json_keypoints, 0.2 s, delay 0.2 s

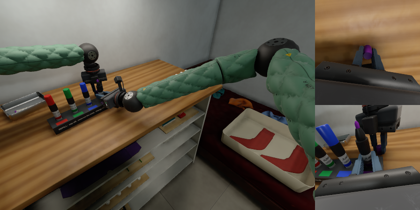R 747 264 57, 53 83 -18, 84 -54 0, 21. L 824 305 20, 0 0 -100, 37 -93 0, 22. Base. Camera 150 2 437, 80 -1 -60, -1 -100 0
{"right": {"points": [684.1, 164.6, 78.0, 730.2, 275.2, 57.0, 764.4, 253.6, 57.0]}, "left": {"points": [824.1, 305.5, 140.5, 831.7, 285.7, 20.5, 816.0, 325.1, 20.5]}, "base": [0.0, 0.0, 0.000]}

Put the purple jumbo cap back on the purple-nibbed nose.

{"right": {"points": [684.0, 164.4, 78.1, 738.8, 269.5, 57.1, 755.7, 258.8, 57.1]}, "left": {"points": [820.3, 303.7, 192.4, 824.0, 294.3, 72.4, 816.4, 313.2, 72.5]}}
